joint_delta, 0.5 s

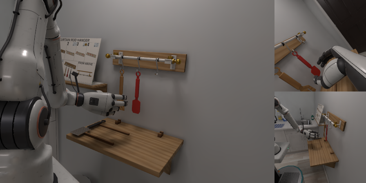R joints -52 20 134 109 -91 84, 571 221 215, 96 21 -20, 22 -98 1, 47, tips 21 32 177, 34 101 178, 9 100 178, -14 57 94, -30 55 85. Torso joints 574. Base. Camera -42 -453 448, 73 65 -20, 67 -74 7

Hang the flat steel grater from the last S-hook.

R449481422631624180501t500500500i499500500m500500500r500500500l500500500 B500500500
